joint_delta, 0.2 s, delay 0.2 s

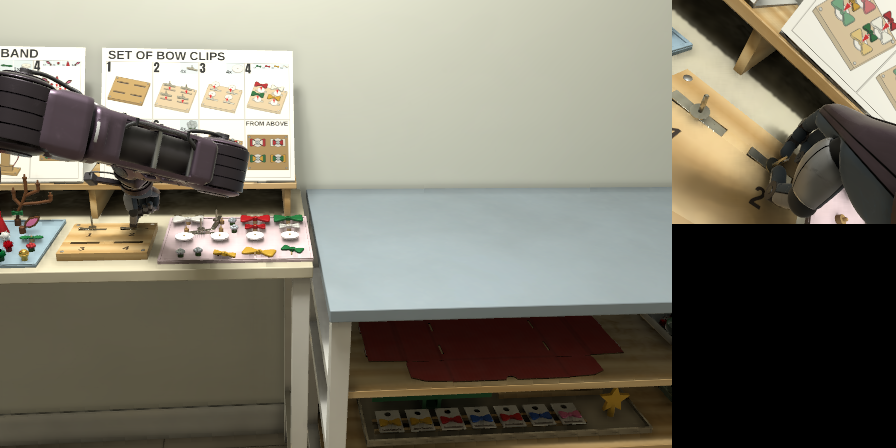R joints 63 37 -88 107 35 -58 59, 494 -29 24, -1 5 -100, 91 41 1, 5, tips 15 26 91, 15 50 92, 5 36 61, -8 34 54, -18 33 49. Torso joints 614. Base. Camera -618 -817 578, 88 28 -38, 31 -95 3

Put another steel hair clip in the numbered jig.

R503509505490508505497501t500501500i499502500m500500502r500500502l500500501 B500500500
